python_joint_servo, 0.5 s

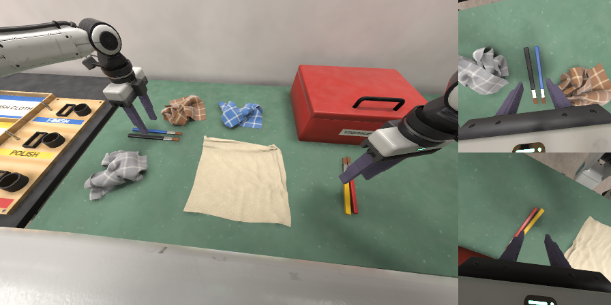R joints 74 71 -69 123 89 -97 35, 370 -306 889, 1 1 -100, -28 96 1, 55. L joints 100 50 -106 82 98 -83 -61, 524 331 868, -1 0 -100, 100 -2 -1, 62. Torso joints 309. Base. Head 6 54. Camera 142 7 1268, 58 6 -81, 10 -99 0
right.servo_j([1.288, 1.233, -1.197, 2.148, 1.551, -1.700, 0.617])
right.gripper.move(0.055)
left.servo_j([1.741, 0.876, -1.852, 1.435, 1.711, -1.447, -1.057])
left.gripper.move(0.062)
torso.move(0.309)
base.move(0.000, 0.000, 0.000)
head.move(0.101, 0.950)

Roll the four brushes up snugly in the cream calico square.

right.servo_j([1.267, 1.255, -1.225, 2.073, 1.514, -1.660, 0.781])
left.servo_j([1.719, 0.877, -1.855, 1.414, 1.700, -1.426, -1.076])
